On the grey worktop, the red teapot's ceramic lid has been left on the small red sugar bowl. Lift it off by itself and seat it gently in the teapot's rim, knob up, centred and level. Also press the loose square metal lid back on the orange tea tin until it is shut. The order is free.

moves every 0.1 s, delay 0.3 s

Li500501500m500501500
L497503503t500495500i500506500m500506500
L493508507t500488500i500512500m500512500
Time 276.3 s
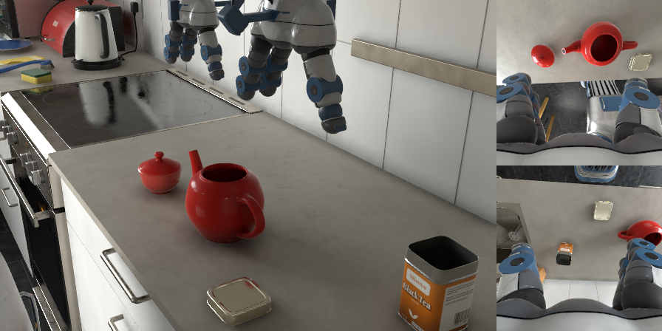C523 R510542404500600500447500585115t500428616i515570617m485570617e456476350 L475553495500600500553500415115t500572616i515429617m485429617e407487460

L488515513t500488500i500511500m500511500
R499499500 L484522518t500490499i500511499m500511499
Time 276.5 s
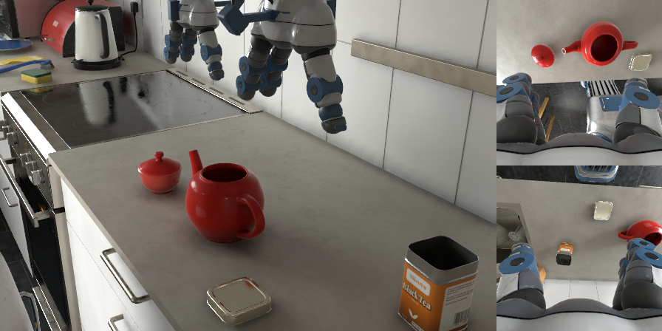C523 R510542404500600500447500585115t500428616i515570617m485570617e456476350 L475554495500600500553500415115t500572616i515430617m485430617e407487460

L481526521t500490499i500511499m500511499
L481527522t500489500i500511500m500511500
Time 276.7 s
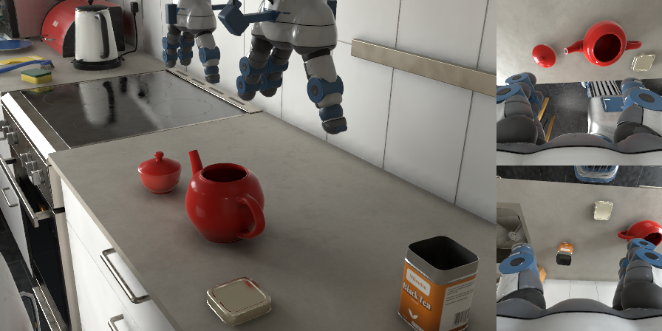C523 R510543404500600500447500585115t500428616i515570617m485570617e456476350 L473556497500600500553500415104t500564617i515438618m485438618e407487461

L481527522t500488500i500512500m500512500
L482527521t500488500i500512500m500512500
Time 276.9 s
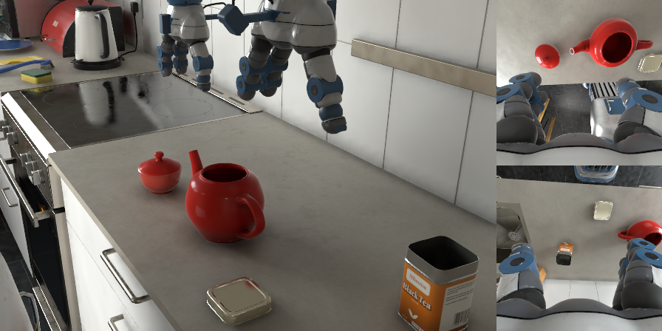C523 R510542404500600500447500585115t500428616i515570617m485570617e456476350 L469561502500600500553500415092t500559616i515444618m485444618e406488462

L482528520t500488500i500512500m500512500
L483528519t500499500i500501500m500501500
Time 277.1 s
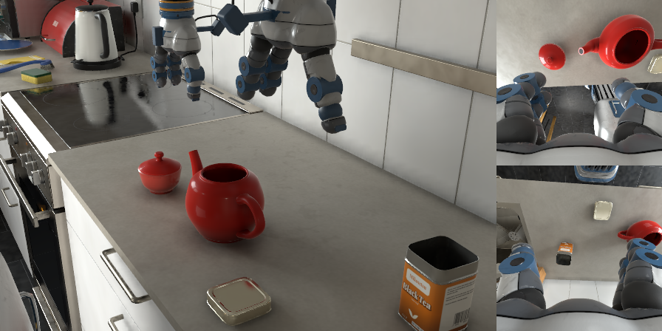C523 R510542404500600500447500585115t500428616i515570617m485570617e456476350 L465567507500600500553500415080t500552616i515450617m485450617e405489465

L483529519t500493499i500506499m500506499
L484530518t500497500i500503500m500503500
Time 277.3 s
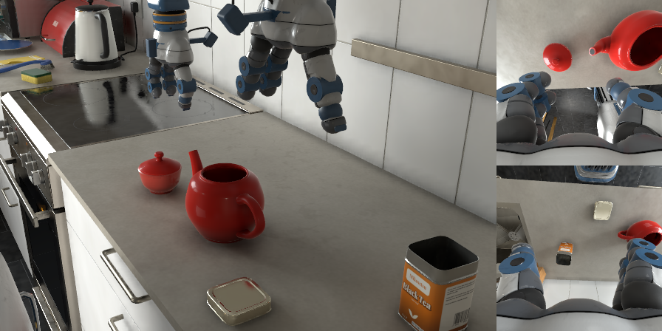C523 R510542404500600500447500585115t500428616i515570617m485570617e456476350 L461574511500600500553500415066t500545616i515457617m485457617e404490467

L486529516t500495500i500505500m500505500
L489525512t500494499i500505500m500505500
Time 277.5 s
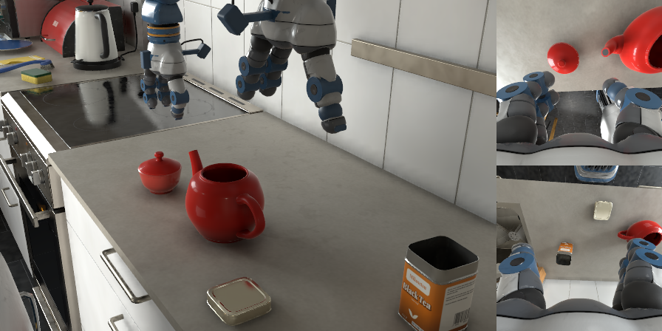C523 R510542404500600500447500585115t500428616i515570617m485570617e456476350 L458580515500600500553500415061t500543616i515460617m485460617e404492470

L493519507t500486496i500511497m500511497
L496514503t500497500i500502500m500502500
